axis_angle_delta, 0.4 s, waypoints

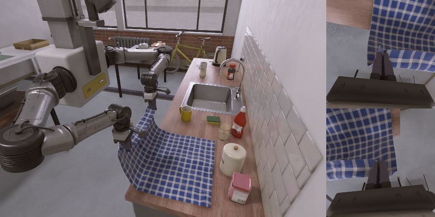R 384 -253 1140, 8 -1 -100, 0 -100 1, 3. L 385 96 1139, 8 0 -100, 0 -100 0, 3. Camera 711 -781 1722, -24 81 -54, 96 28 -1

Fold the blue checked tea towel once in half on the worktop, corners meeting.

right position: -5.5 0.0 -6.2; rotation: 0.00 1.00 0.05 2.8; gripper: 0.5
left position: -5.6 0.0 -6.2; rotation: -0.07 0.99 -0.10 3.4; gripper: 0.5
